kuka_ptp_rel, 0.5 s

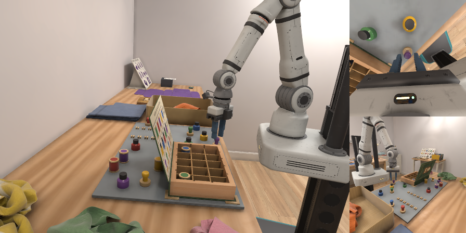R joints -31 14 140 0 27 61, 344 168 63, 0 0 -100, -51 -86 0, 33. Torso joints 452. Camera 286 1101 402, 24 -93 -29, -96 -27 7

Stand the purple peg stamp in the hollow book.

PTP_REL {A1 -0.01, A2 0.97, A3 0.22, A4 0.00, A5 -1.19, A6 0.01}
GRIP(0.2)
